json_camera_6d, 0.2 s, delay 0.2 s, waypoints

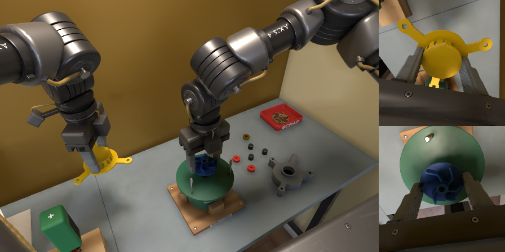R 39 93 621, 4 76 65, 88 -33 34, 63. L -212 72 568, 4 76 65, 3 -65 76, 55. Camera 1432, -4 -76 -65
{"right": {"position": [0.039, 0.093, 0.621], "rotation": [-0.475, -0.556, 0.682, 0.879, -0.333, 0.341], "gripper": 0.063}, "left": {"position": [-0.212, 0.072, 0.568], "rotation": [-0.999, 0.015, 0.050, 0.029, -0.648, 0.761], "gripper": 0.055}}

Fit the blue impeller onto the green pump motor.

{"right": {"position": [0.039, 0.101, 0.627], "rotation": [-0.475, -0.556, 0.682, 0.879, -0.333, 0.341], "gripper": 0.053}, "left": {"position": [-0.211, 0.071, 0.568], "rotation": [-0.999, 0.015, 0.049, 0.028, -0.648, 0.761], "gripper": 0.045}}
